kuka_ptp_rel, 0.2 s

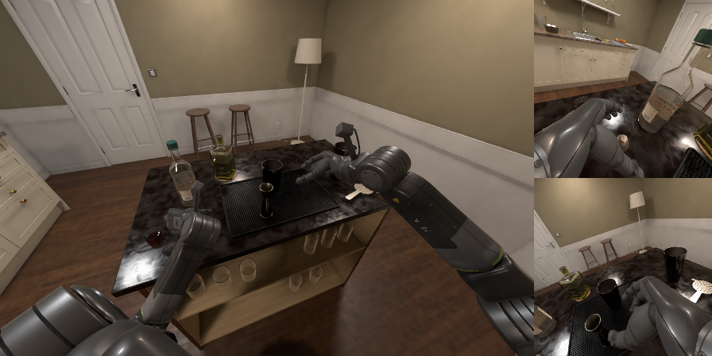R joints 70 15 -57 96 -128 61 -98, 511 128 232, -8 76 -64, 99 11 0, 40, tips 15 9 124, 15 85 125, 6 44 74, -10 40 66, -21 39 59. L joints -5 19 7 137 144 105 -65, 339 453 77, 70 34 -63, 44 -90 1, 96, tips 15 12 123, 21 -106 124, 3 -106 126, -13 -106 122, -27 -101 104. Torso joints 382. Camera 70 39 539, 72 34 -60, 43 -90 0

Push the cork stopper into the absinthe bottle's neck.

R: GRIP(40.2)
L: SET_index({index_x -1.1, index_y -0.1, index_z 0.2})
L: SET_middle({middle_x 0.4, middle_y 7.2, middle_z 0.0})
L: SET_ring({ring_x 0.0, ring_y 3.1, ring_z 0.5})
